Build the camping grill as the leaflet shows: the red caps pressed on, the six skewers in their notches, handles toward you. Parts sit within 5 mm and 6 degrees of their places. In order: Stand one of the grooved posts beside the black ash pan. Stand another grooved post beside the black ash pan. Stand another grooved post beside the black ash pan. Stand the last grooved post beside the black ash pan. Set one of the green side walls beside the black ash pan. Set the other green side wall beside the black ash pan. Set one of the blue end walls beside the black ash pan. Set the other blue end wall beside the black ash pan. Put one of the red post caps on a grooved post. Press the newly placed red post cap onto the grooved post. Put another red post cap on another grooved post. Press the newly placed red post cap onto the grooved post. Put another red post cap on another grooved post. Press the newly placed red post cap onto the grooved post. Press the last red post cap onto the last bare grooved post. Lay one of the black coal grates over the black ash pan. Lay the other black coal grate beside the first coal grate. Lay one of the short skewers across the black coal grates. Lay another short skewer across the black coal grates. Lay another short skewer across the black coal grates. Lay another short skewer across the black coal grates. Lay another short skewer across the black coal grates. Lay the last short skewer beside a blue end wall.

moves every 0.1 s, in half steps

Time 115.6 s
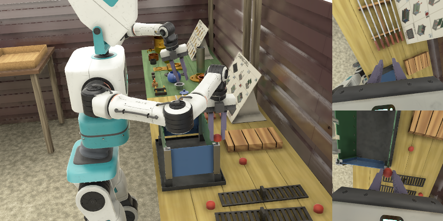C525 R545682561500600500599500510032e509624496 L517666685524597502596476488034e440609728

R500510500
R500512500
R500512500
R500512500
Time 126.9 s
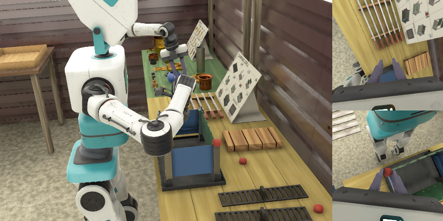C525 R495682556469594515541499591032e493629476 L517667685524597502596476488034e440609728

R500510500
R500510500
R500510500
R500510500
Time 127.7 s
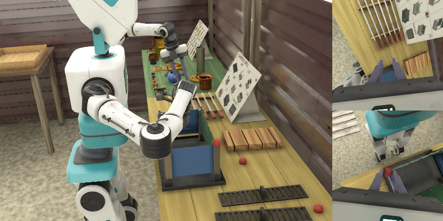C525 R495686556469594515541499591032e492632475 L517667685524597502596476488034e440609728

R500510500
R500500500
hold
hold
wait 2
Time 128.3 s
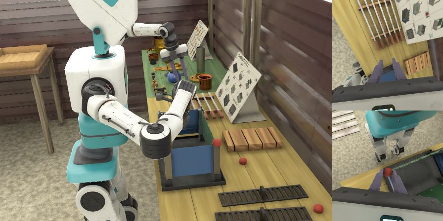C525 R495686556469594515541499591032e492632475 L517667685524597502596476488034e440609728

hold
R500500500500500500514
hold
hold
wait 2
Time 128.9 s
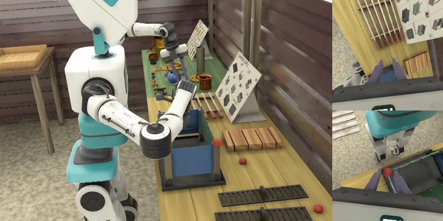C525 R495686556469594515541499591046e492632475 L517667685524597502596476488034e440609728

R494486504
R485464509498502499460
R484466506498500499460
R492488503499500502460
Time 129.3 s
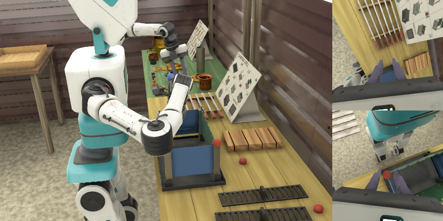C525 R493681557470594515541499591045e493630476 L517667685524597502596476488034e440609728

R499500502499500502460
R500502500500500500477
hold
hold
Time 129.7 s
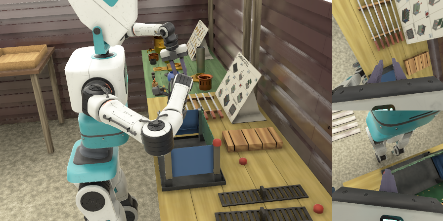C525 R493681557469594515541500591000e493630476 L517667685524597502596476488034e440609728

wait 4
R500506500
R500510500
R500510500
R500516500
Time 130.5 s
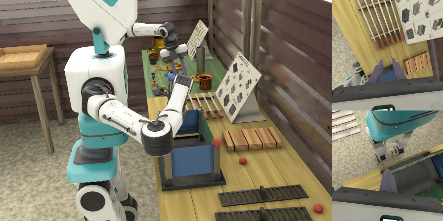C525 R493681557469594515541499591000e493630476 L517666685524597502596476488034e440609728

R501520498
R501524498
R498528499
R498532499
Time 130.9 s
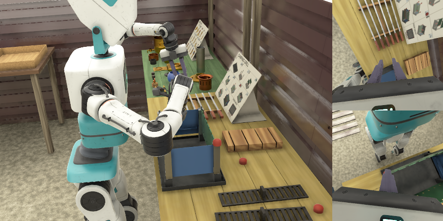C525 R493682557469594515541499591000e493630476 L516667685524597502596476488034e440609728

R499536497
R501502498
hold
hold
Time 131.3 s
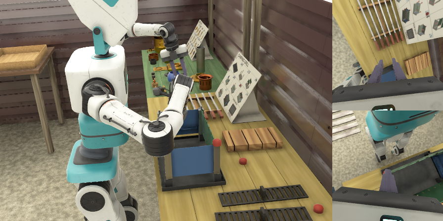C525 R493681557469594515542500591000e493630476 L517667685524597502596476488034e440609728

hold
L500500500
hold
R498496499500502500540
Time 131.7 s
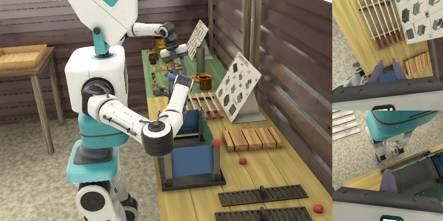C525 R493681557469594515542499591000e493630476 L517667685524597502596476488034e440609728

R500474496497506501540
R506458492494518499540
R515468487487538499540
R520484480482554501540
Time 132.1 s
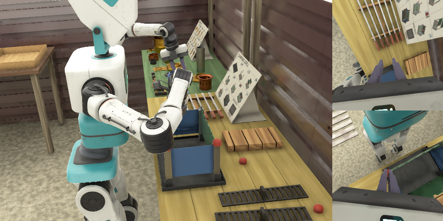C525 R495675555472595514556504583016e492627475 L517667685524597502596476488034e440609728

R522492475480562500534
R525496474481566498500
R525496474481566498500e482482481
R522496475483566499500
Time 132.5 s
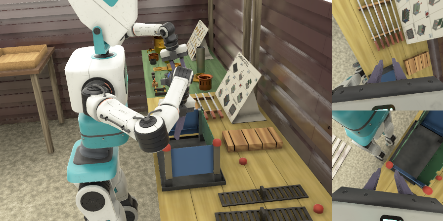C525 R500674550479597513588513545050e489624472 L517667685524597502596476488034e440609728

R524496476486568498500
R525496474486568498500
R523496473486568498500
R524496476488568497500
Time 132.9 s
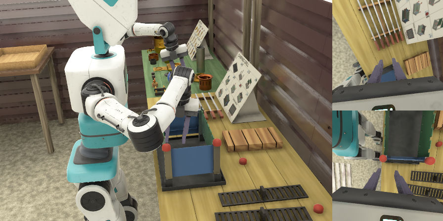C525 R505673544486598511599514493050e485622469 L517667685524597502596476488034e440609728

R524496476489568495500
R522496475491568496500
R522496475493568497500
R524494476493568497500e483492488
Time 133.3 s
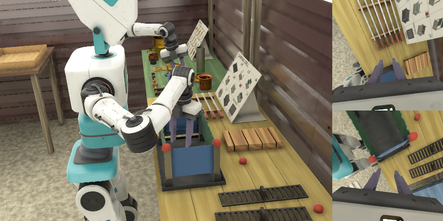C525 R510672538494599509582510443050e481621466 L517667685524597502596476488034e440609728

R524494476495568496500e484486493
R524496476495568496500
R525496474498570495500
R525496474498570495500
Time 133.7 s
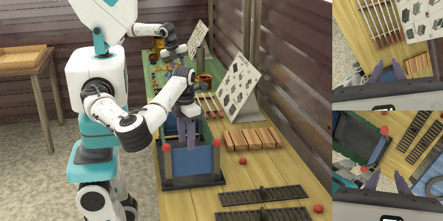C525 R516671532502600507541506409050e477619464 L517667685524597502596476488034e440609728

R522494475500568496500
R522494475502568495500
R524494476503568493500
R524496476503568493500
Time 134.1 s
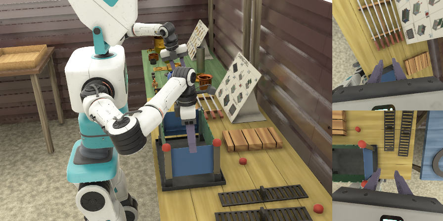C525 R521669527510599506490507401050e474619462 L517667685524597502596476488034e440609728

R524496476505568493500
R523494473507568494500
R523494473508568492500
R524496476510568493500
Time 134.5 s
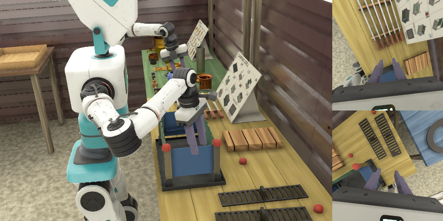C525 R526668521517598504441513420050e470620461 L517667685524597502596476488034e440609728

R523496477510566493500
R521494477510560493500
R517494481510548493500
R509498489506532496500
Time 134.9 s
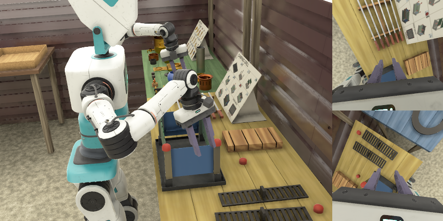C525 R530667516523597502413522455050e467620460 L517667685524597502596476488034e440609728

R504500495503514499500
hold
hold
R500500500
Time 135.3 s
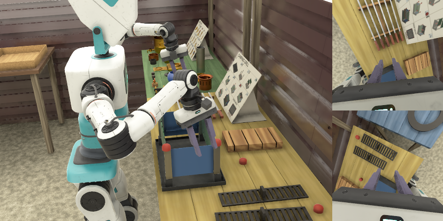C525 R531667515524597502411523461050e467621460 L517667685524597502596476488034e440609728

B500500504
B500500512
B500500524
L499500502 B500500535
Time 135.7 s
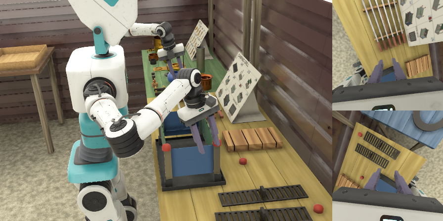C525 R535667521524597503413523456050e472621461 L512667690524597504597476493034e435609729

R501500503 B500500545
Re498494499 L499500502 B500500554
B500500562
B500500567
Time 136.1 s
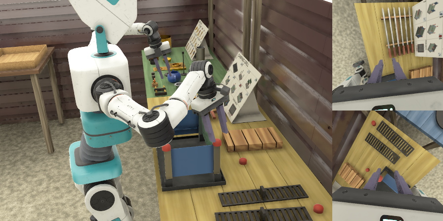C525 R546667542523597508422523441050e493620471 L493667704523597508597476511034e412609729

R499500502 B500500572
L498500499 B500500575
B500500576
R500500500501500498500 B500500575
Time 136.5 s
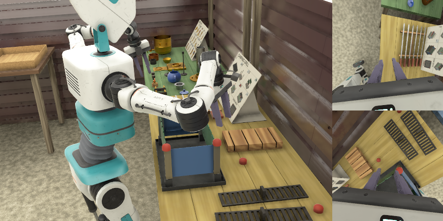C525 R554667573520597512438523425050e518620491 L465667717521597513591476533034e381609723

L500500500 B500500573
B500500570
B500500564
B500500557
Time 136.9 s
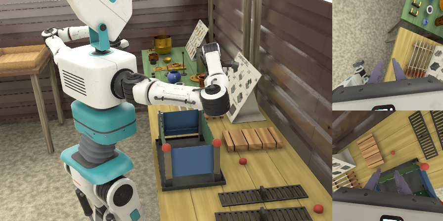C525 R555667598518597516453523415050e538620514 L440667723518597516584476549034e353609711

B500500549
B500500539
R501498498 L502500501 B500500528
B500500518
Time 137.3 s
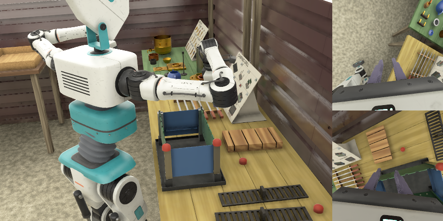C525 R553667615516597519465523409050e547620529 L423667724516597519576476560034e339609701

R501500498 L503500499
L503500499
hold
hold
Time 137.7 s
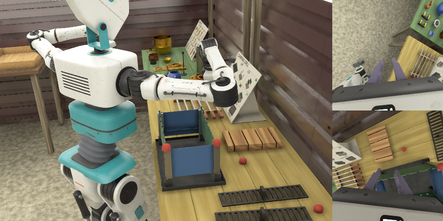C525 R553667615516597519465523409050e547620530 L422667724515597519576476560034e338609700

hold
R510494487498500499500
R522492470
R539508447496502498500
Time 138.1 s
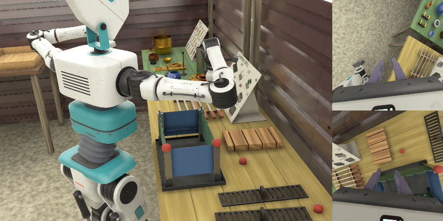C525 R556666611516597518466522409050e546620528 L422667724515597519576476560034e338609700

R556530424493502497500
R565540413491502496500
R568542410491502496500
R569542408492502494500
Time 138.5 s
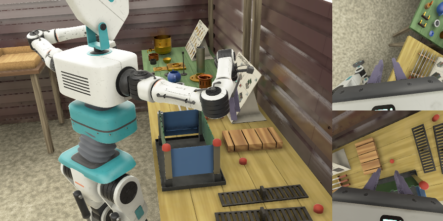C525 R571675591519598511465517408050e538622514 L422667724515597519576476560034e338609700

R569542408492502494500
R567542407491502496500
R567542407491502496500e471502467
R569542408492504494500e475504473
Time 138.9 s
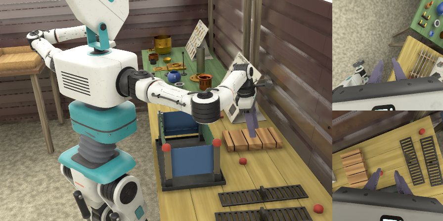C525 R586685570522597505464513408050e530622506 L422667724515597519576476560034e338609700

R569542408492504494500e482502481
R569540408492502494500e486500487
R568540410492502494500
R569542408492502494500
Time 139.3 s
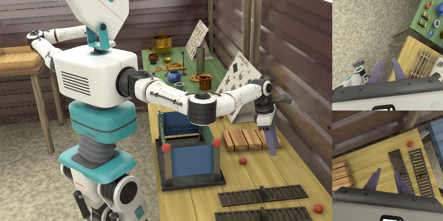C525 R601694550525597498462508408050e527622503 L422667724515597519576476560034e338609700

R569542408491502496500
R568542410491502496500
R568542410492502494500
R570540411492502494500
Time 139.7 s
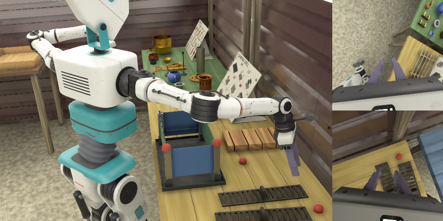C525 R615702531527596492461504408050e529622505 L422667724515597519576476560034e338609700

R568542412492502494500
R561546422493502495500
R553550436493502495500
R534550463
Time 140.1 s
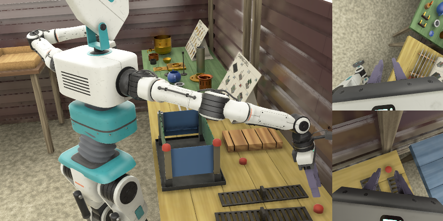C525 R629714512530594486460500408050e537624513 L422667724515597519576476560034e338609700

R515546487
R505528498
hold
hold
hold
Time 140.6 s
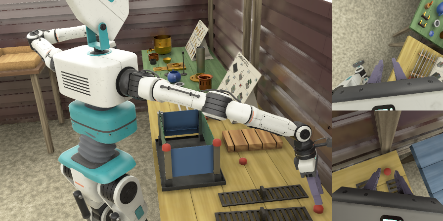C525 R630719511531594486460500408050e540626517 L422667724515597519576476560034e338609700

hold
R501524498500502500500
R502548496501502498500
R501554498
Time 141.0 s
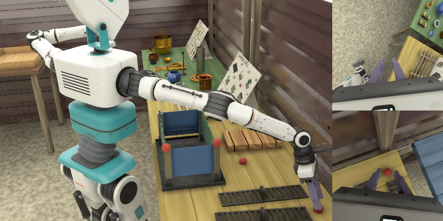C525 R630725510531594486459500409050e541628520 L422667724515597519576476560034e338609700

R500546500498500499500
R500526500
R500508500
hold
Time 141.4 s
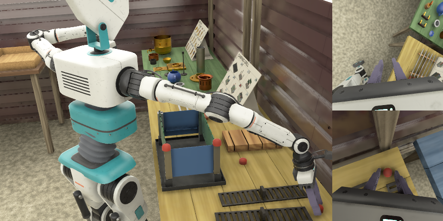C525 R630730510532594486459500409050e543631523 L422667724515597519576476560034e338609700

R499500502500500500460
R500500500500500500460
R500500500500500500460
hold
R500500500500500500467
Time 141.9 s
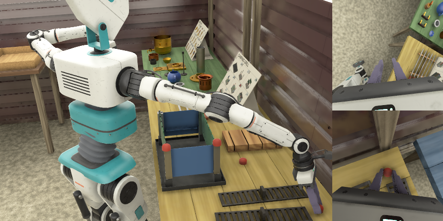C525 R630730510532594485459500409032e543631523 L422667724515597519576476560034e338609700

hold
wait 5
R498472504
R494444508499496502500
R480438526497482507500
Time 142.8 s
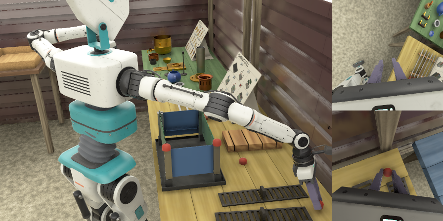C525 R629724511531594485460499408032e541628519 L422667724515597519576476560034e338609700

R465450550494468513500
R450460574493454516500
R438466591491442520500
R433466597491438520500
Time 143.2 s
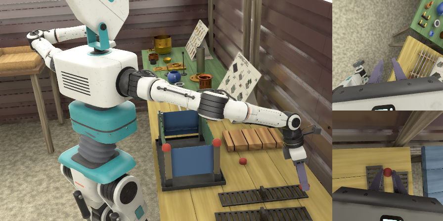C525 R619714527525596489494490401032e535623512 L422667724515597519576476560034e338609700

R430468598493436521500
R429470600495434522500
R429470602496434520500
R429468602498434519500
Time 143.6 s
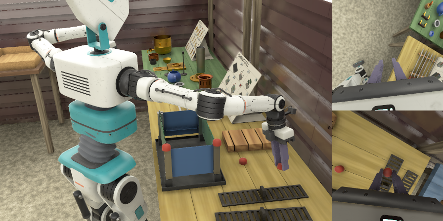C525 R606708546516598493538487408032e534622510 L422667724515597519576476560034e338609700

R429468602500434520500
R429468602500432520500
R430468603503432519500
R430468603506434516500
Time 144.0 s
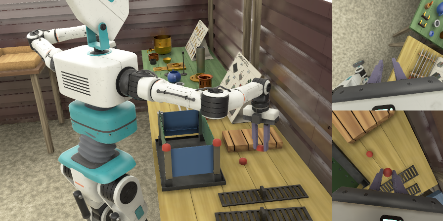C525 R588699571504600499583496445032e538623515 L422667724515597519576476560034e338609700

R429468600507434514500
R430468598509434515500
R430466598510434513500e530502546
R429466600512434512500e532498551
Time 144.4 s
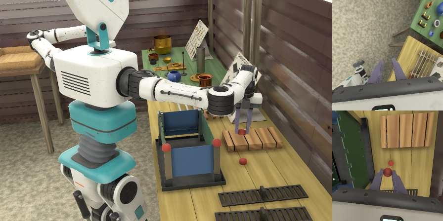C525 R573692593493600504600507494032e544624523 L422667724515597519576476560034e338608700

R429466600512434512500e531496558
R432466599515436511500
R432466599517436510500
R432466599520436509500
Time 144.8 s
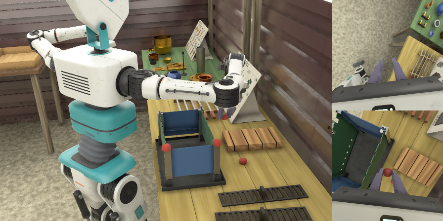C525 R557684616482598508589512544032e550624538 L422667724515597519576476560034e338608700

R432464599521436507500
R433466597521438507500
R437470592522442505500e511496573
R447482575520452504500e506494555
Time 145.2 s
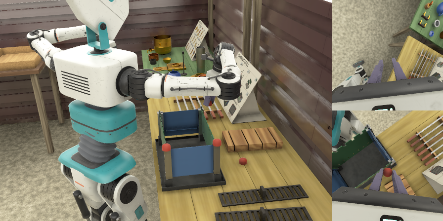C525 R542677637472595513557506582032e554624555 L422667724515597519576476560034e338609700

R460498555516466503500e502506545
R477520531510480502500e500516524
R492534512504492502500e499516506
R498524504502498501500e500506496
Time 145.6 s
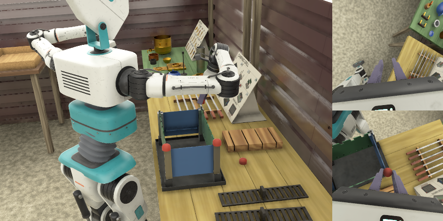C525 R537680645468594514541500591032e554626561 L422667724515597519576476560034e338608700

R500510500
hold
hold
hold
R500504500
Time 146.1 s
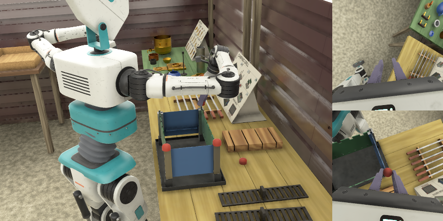C525 R537681646468594515541500591032e554626561 L422667724515597519576476560034e338609700

R500508500
R501510498
R501510498
R500510500
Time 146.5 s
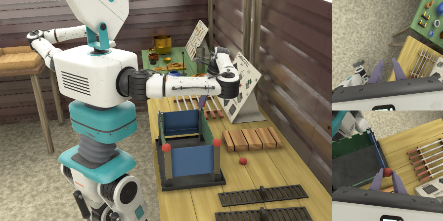C525 R537683645468594515541500591032e554627561 L422667724515597519576476560034e338609700

R500510500
R500510500
R500510500
R500510500
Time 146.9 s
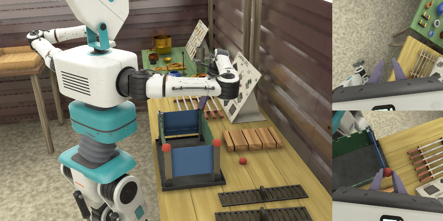C525 R536685645468594515541500591032e554628561 L422667724515597519576476560034e338609700

R500512500
R500512500
R500500500500500500500
hold
